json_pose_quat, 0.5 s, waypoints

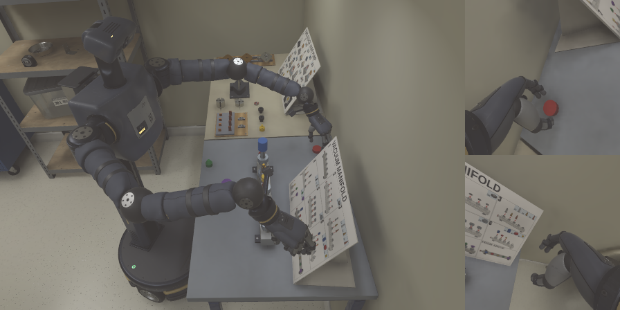R 756 -310 263, 0 0 -100, 100 3 0, 58, tips 15 11 124, 24 83 125, 6 84 125, -10 40 66, -21 39 60. L 727 345 44, 0 0 -100, -88 48 0, 53, tips 15 -13 124, 24 -81 126, 6 -81 126, -10 -41 66, -22 -39 59. Base. Camera 833 -791 1062, -30 65 -69, 93 35 -7
{"right": {"position": [0.756, -0.310, 0.263], "rotation": [0.000, -0.696, -0.718, -0.002], "gripper": 0.058, "thumb": [0.015, 0.011, 0.124], "index": [0.024, 0.083, 0.125], "middle": [0.006, 0.084, 0.125], "ring": [-0.010, 0.040, 0.066], "little": [-0.021, 0.039, 0.060]}, "left": {"position": [0.727, 0.345, 0.044], "rotation": [0.001, -0.510, 0.860, -0.001], "gripper": 0.053, "thumb": [0.015, -0.013, 0.124], "index": [0.024, -0.081, 0.126], "middle": [0.006, -0.081, 0.126], "ring": [-0.010, -0.041, 0.066], "little": [-0.022, -0.039, 0.059]}, "base": [0.000, 0.000, 0.000]}

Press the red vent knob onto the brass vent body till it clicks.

{"right": {"index": [0.024, 0.084, 0.125], "ring": [-0.010, 0.040, 0.065]}, "left": {"position": [0.728, 0.345, 0.027], "rotation": [0.002, -0.511, 0.860, -0.001], "gripper": 0.054}}
